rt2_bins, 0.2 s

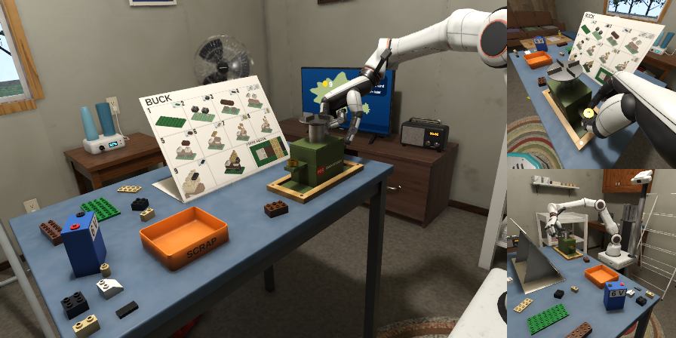R 602 -112 95, -27 43 -86, 85 52 0, 15, tips 22 41 177, 21 91 178, 10 64 89, -15 60 80, -31 59 73. Base. Camera 57 679 398, 71 -60 -37, -67 -74 -9

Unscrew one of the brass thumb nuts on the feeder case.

0 128 127 128 129 127 67 223 128 128 128 128 128 128 128 129 129 128 127 129 128 128 128 128 128 128
